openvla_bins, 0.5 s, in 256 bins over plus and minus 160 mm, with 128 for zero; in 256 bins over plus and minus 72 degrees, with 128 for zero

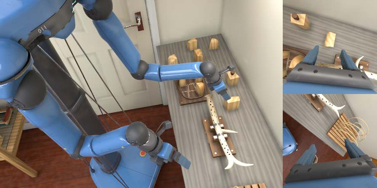R 130 252 870, 64 56 53, 64 -1 -77, 94. L 421 -11 1184, 57 44 69, 17 76 -63, 71. Base. Camera 1130, -17 -62 -77

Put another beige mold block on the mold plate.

128 128 128 128 128 128 255 150 146 155 129 128 129 192 128 128 128
